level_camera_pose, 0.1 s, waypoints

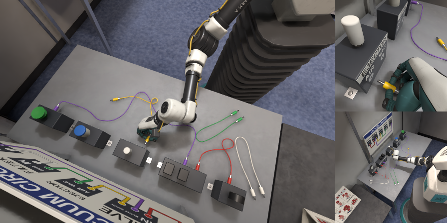R -85 691 125, -1 88 -48, -93 17 34, 3, tips 19 32 107, 19 55 109, 7 45 62, -10 43 56, -22 42 51. Base. Camera 718, 0 94 35, 100 0 0
R479673281499588452407517534003t500500500i500500500m500500500r500500500l500500500 B500500500

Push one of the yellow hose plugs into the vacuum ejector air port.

R479673281498588452408517535000t500502498i501491495m500499501l501500501 B500501500
